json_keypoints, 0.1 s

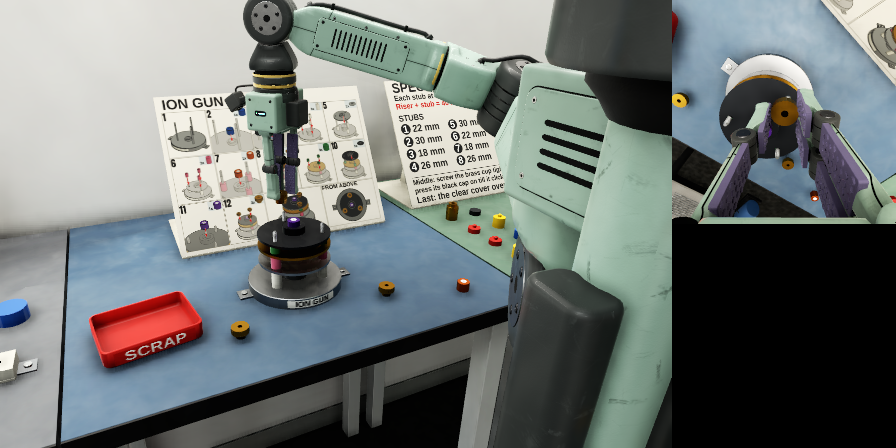R 711 133 160, 0 0 -100, 71 -70 0, 22. Base. Camera -15 299 418, 86 -31 -40, -34 -94 1
{"arm": {"points": [710.4, 133.1, 279.9, 695.6, 147.8, 159.9, 725.8, 118.1, 160.0]}, "base": [0.0, 0.0, 0.000]}

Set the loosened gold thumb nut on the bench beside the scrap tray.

{"arm": {"points": [708.0, 167.9, 282.9, 701.1, 184.7, 162.8, 715.4, 150.9, 162.9]}, "base": [-0.1, -0.1, 0.000]}
